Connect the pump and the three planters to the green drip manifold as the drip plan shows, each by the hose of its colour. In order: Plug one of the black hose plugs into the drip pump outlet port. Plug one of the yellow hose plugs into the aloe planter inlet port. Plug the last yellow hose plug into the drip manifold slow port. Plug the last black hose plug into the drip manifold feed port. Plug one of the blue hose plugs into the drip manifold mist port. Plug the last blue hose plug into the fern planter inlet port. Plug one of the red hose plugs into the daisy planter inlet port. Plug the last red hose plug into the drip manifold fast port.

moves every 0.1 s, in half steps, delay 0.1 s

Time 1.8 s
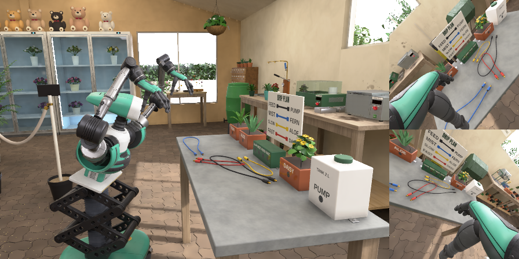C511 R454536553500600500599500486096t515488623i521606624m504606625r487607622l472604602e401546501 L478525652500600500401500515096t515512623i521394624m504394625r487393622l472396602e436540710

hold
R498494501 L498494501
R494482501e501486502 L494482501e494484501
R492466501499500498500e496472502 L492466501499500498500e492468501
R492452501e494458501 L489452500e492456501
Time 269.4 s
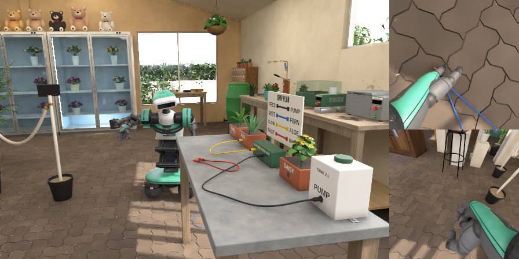C511 R344639825518589458402518497013t517527607i517567608m506543575r490540566l479539560e302615902 L520805874507556417469422445048t569412586i534354593m506345601r477352594l451376582e500678915

Lt498495497i498500500
Lt495490493i495501501m499499498r501501501l502500501
Lt494489490i494502503r503502503l505500502
Lt491490493i495502503r505502503l507501503
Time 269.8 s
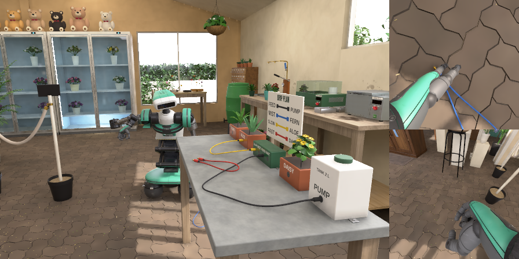C511 R344639825518589458402518497013t517527607i517567608m506543575r490540566l479539560e302615902 L520805874507556417469422445037t565403579i529355595m505347603r478353595l453376583e500678915

Lt491494496m499498497l507501502
Lt493496499m499499499r503501502
Lt497498499m498499498r503501502l502500500
Lm498499497
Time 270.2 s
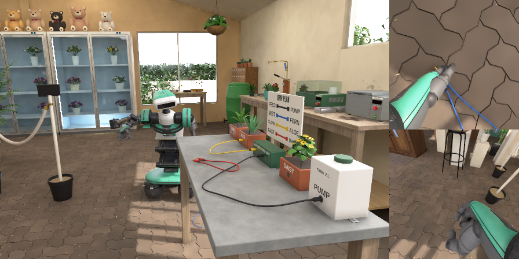C511 R344639825518589458402518497013t517527607i517567608m506543575r490540566l479539560e302615902 L520805874507556417469422445030t556397575i527357597m506348604r481354597l460377585e500678915

Lr503502502
Lm497498496r503502502
Lm497497494r504501501
Lr504500499
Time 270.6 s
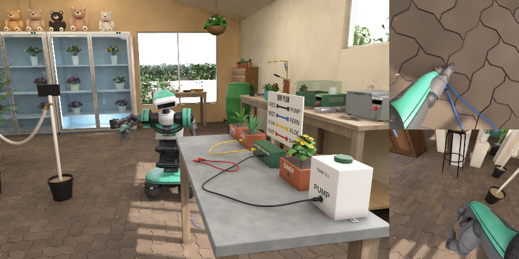C511 R344639825518589458402518497013t517527607i517567608m506543575r490540566l479539560e302615902 L520805874507556417469422445029t556396575i527357597m506348604r481356598l460377585e500678915

L499488503500496500500m496498494
L503470501500494500500m496500498
L504460505500492500500m496499498r504501501
L500460504501490502500
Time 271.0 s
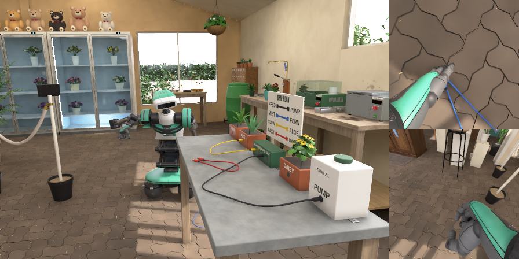C511 R344639825518589458402518497013t517527607i517567608m506543575r490540566l479539560e302615902 L520800874510556418472423443030t556396575i527357597m506347600r482356598l460377585e506675924

L487476510500480504500m495499499
L482494510500474504500r504501501
L487516506499480503500m495500500
L497530503498488501500m495500501r504500501
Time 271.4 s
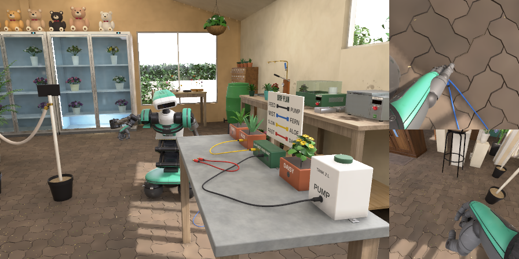C511 R344639825518589458402518497013t517527607i517567608m506543575r490540566l479539560e302615902 L518799876521557420483422440030t556396575i527357597m505346599r482357599l460377585e506674927

L500534500
L500530500
L500518500502500499500m495501502r504497498
Lr504497497
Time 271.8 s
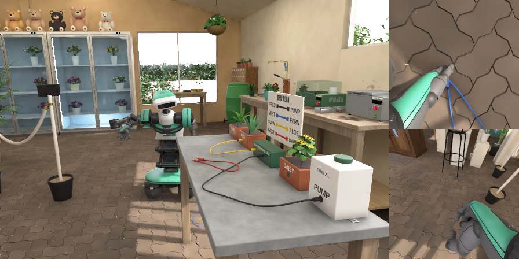C511 R344639825518589458402518497013t517527607i517567608m506543575r490540566l479539560e302615902 L518804876522556420483422440030t556396575i527357597m505345599r482357600l460377585e499678919

Lm494501502
Lm494502503r505498497
Lr505497497
Lm494503503
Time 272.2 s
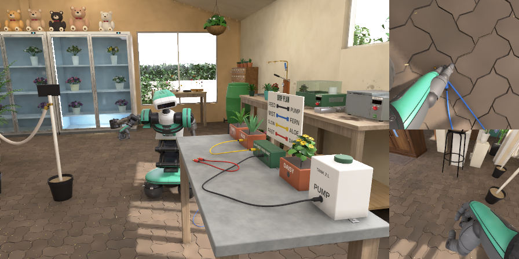C511 R344639825518589458402518497013t517527607i517567608m506543575r490540566l479539560e302615902 L518805876522557421483422439030t556396575i527357597m505346601r482356598l460377585e499678919

Lr505497496
L500500500
Lm493502502r505497496
Lr505498498
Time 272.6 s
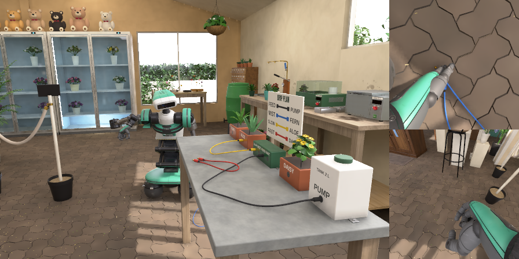C511 R344639825518589458402518497013t517527607i517567608m506543575r490540566l479539560e302615902 L518805876522557421483422439030t556396575i527357597m505347602r482355597l460377585e498678918

hold
Lm499500500r501501501
Lt502501501i501500499
Lt506504502i503499498m499499498r500499499l499500500
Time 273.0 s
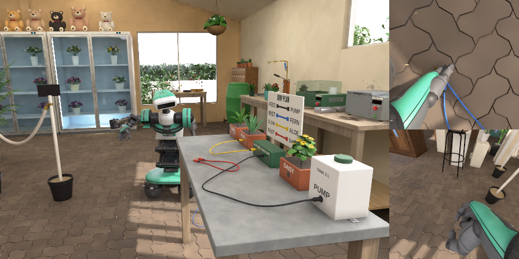C511 R344639825518589458402518497013t517527607i517567608m506543575r490540566l479539560e302615902 L518805876522557421483422439030t557397575i527357597m506347602r481356598l460377585e498678918

Lt508508506i506498497m499497497r498498497l497500499
Lt511513510i506497497m500497496r497497496l493499498
Lt508511508r497497496l492499497
Lt503505504r498498498
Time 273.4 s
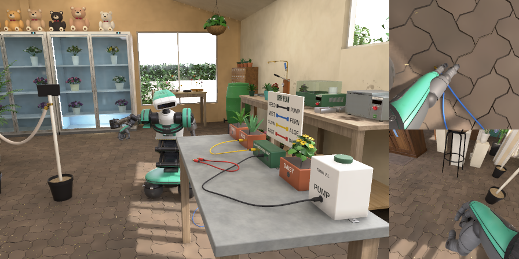C511 R344639825518589458402518497013t517527607i517567608m506543575r490540566l479539560e302615902 L518805876522557421483422439045t568410585i534354593m506346601r478352593l452377583e498678918

Lt501502502
Lt501502501
Lt502503502
L500498500t500502501
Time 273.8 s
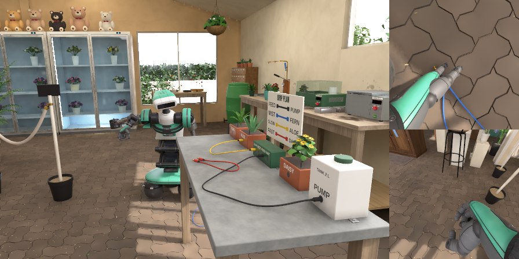C511 R344639825518589458402518497013t517527607i517567608m506543575r490540566l479539560e302615902 L518805876522557421483422440047t569412586i534354593m506346602r477352593l451378584e498678918

L500492500
L500484500
L500472500
L504466500
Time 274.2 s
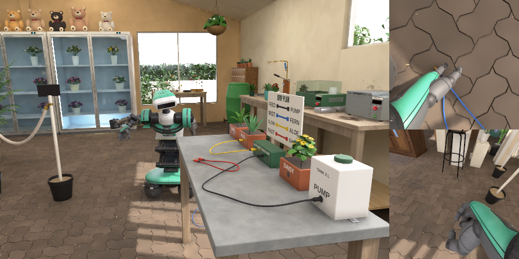C511 R344639825518589458402518497013t517527607i517567608m506543575r490540566l479539560e302615902 L518802876522557421483422439048t568413587i534354593m506346602r477352593l451378584e502676924

L520466500
L540470498
L566474496
L578476495
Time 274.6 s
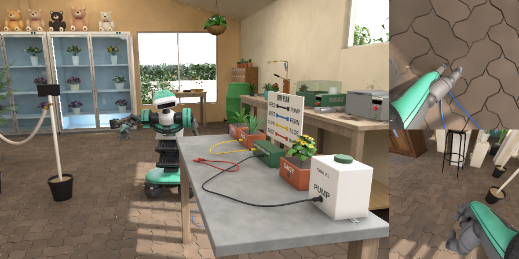C511 R344639825518589458402518497013t517527607i517567608m506543575r490540566l479539560e302615902 L528795876522557421483422439048t568413587i534354593m506346602r477352593l451378584e512672929

L558484497
hold
hold
hold
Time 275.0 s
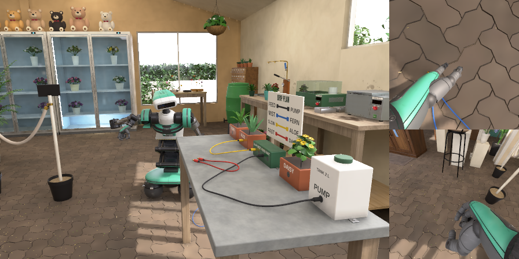C511 R344639825518589458402518497013t517527607i517567608m506543575r490540566l479539560e302615902 L533793875522557421483422440048t568413587i534354593m506346602r477352593l451378584e516670928

L480508500500508500500
L459516500501518497500
L445518499501522497500
L447518499501522497500
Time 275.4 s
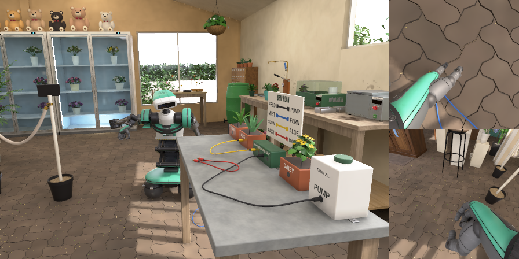C511 R344639825518589458402518497013t517527607i517567608m506543575r490540566l479539560e302615902 L526796875515557419476423441048t568413587i534354593m506346602r477352593l451378584e512672928

L447518499501522497500
L452522499501520497500
L471528499
L491534499500504500500
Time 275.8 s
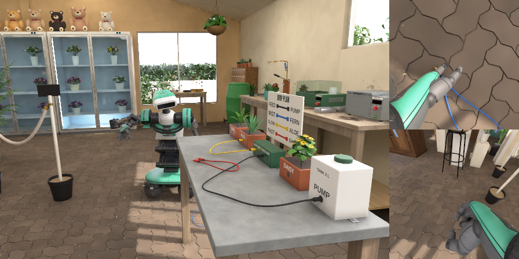C511 R344639825518589458402518497013t517527607i517567608m506543575r490540566l479539560e302615902 L517801875505557418468423445048t568413587i534354593m506346602r477352593l451378584e505675925

L496528502
L497518503
hold
L502504499
